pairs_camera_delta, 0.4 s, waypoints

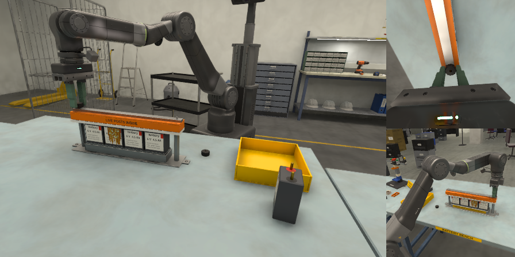R -366 -83 695, -3 94 33, -34 30 -89, 26. Base. Camera 321, 3 -94 -33

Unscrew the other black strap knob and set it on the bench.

position x=+0 y=-1 z=+0 rotation rx=+1.6 ry=-48.3 rz=-17.2 grip=-26 | base forward=+0 left=+0 turn_left=+0.0
